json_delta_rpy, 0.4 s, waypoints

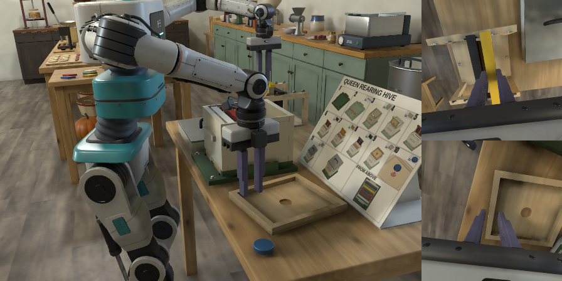R 423 -382 74, 0 0 -100, 86 51 0, 30. L 485 355 187, 0 1 -100, -94 -34 0, 22. Base. Camera 413 -1253 529, -9 93 -35, 100 8 -4

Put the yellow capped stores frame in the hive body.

{"right": {"position": {"x": -0.2, "y": -0.2, "z": 0.1}}, "left": {"position": {"x": -2.8, "y": -17.6, "z": 120.0}, "rotation": {"roll": 0.0, "pitch": -0.2, "yaw": 0.0}, "grip": 0.00}, "base": {"forward": -0.2, "left": 0.0, "turn_left": 0.0}}
